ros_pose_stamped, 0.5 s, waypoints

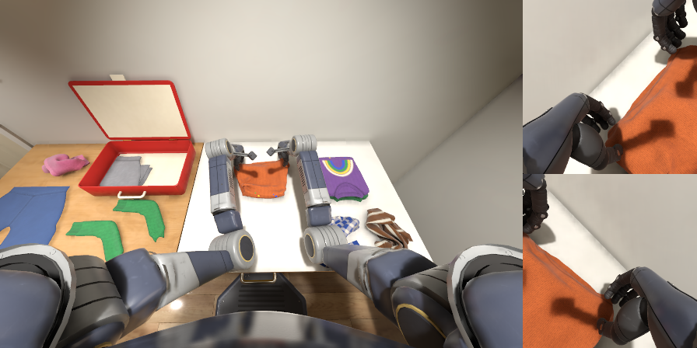R 621 -98 816, 0 0 -100, 98 22 0, 32, tips 15 23 124, 21 70 125, 4 70 125, -13 71 122, -27 73 109. L 598 99 815, 0 -1 -100, -98 18 0, 32, tips 15 -24 124, 21 -70 126, 4 -71 125, -13 -71 121, -28 -72 109. Base. Head 0 54. Camera 107 0 1429, 58 0 -82, 0 -100 0
right_pose: {position: {x: 0.6207, y: -0.0976, z: 0.8157}, orientation: {x: 0.624, y: 0.781, z: 0.000, w: 0.002}}
right_gripper: {position: 0.0321}
right_thumb: {thumb_x: 0.0149, thumb_y: 0.0232, thumb_z: 0.1240}
right_index: {index_x: 0.0212, index_y: 0.0704, index_z: 0.1251}
right_middle: {middle_x: 0.0040, middle_y: 0.0703, middle_z: 0.1252}
right_ring: {ring_x: -0.0126, ring_y: 0.0706, ring_z: 0.1217}
right_little: {little_x: -0.0274, little_y: 0.0729, little_z: 0.1088}
left_pose: {position: {x: 0.5983, y: 0.0993, z: 0.8149}, orientation: {x: 0.642, y: -0.767, z: 0.001, w: 0.002}}
left_gripper: {position: 0.0318}
left_thumb: {thumb_x: 0.0146, thumb_y: -0.0235, thumb_z: 0.1242}
left_index: {index_x: 0.0206, index_y: -0.0700, index_z: 0.1255}
left_middle: {middle_x: 0.0043, middle_y: -0.0706, middle_z: 0.1250}
left_ring: {ring_x: -0.0128, ring_y: -0.0706, ring_z: 0.1212}
left_little: {little_x: -0.0277, little_y: -0.0721, little_z: 0.1092}
base: {forward: 0.0000, left: 0.0000, turn_left: 0.000}
head: {pan: 0.001, tilt: 0.950}

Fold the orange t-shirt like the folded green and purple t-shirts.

right_pose: {position: {x: 0.6207, y: -0.0976, z: 0.7937}, orientation: {x: 0.626, y: 0.780, z: 0.000, w: 0.002}}
right_thumb: {thumb_x: 0.0149, thumb_y: 0.0248, thumb_z: 0.1240}
right_index: {index_x: 0.0212, index_y: 0.0703, index_z: 0.1250}
right_middle: {middle_x: 0.0040, middle_y: 0.0702, middle_z: 0.1252}
right_ring: {ring_x: -0.0126, ring_y: 0.0681, ring_z: 0.1217}
right_little: {little_x: -0.0274, little_y: 0.0704, little_z: 0.1087}
left_pose: {position: {x: 0.5983, y: 0.0993, z: 0.7929}, orientation: {x: 0.642, y: -0.766, z: 0.001, w: 0.001}}
left_gripper: {position: 0.0319}
left_thumb: {thumb_x: 0.0146, thumb_y: -0.0236, thumb_z: 0.1242}
left_index: {index_x: 0.0207, index_y: -0.0709, index_z: 0.1248}
left_middle: {middle_x: 0.0043, middle_y: -0.0708, middle_z: 0.1253}
left_little: {little_x: -0.0286, little_y: -0.0718, little_z: 0.1101}
base: {forward: -0.0005, left: 0.0001, turn_left: 0.000}
head: {pan: 0.003, tilt: 0.950}
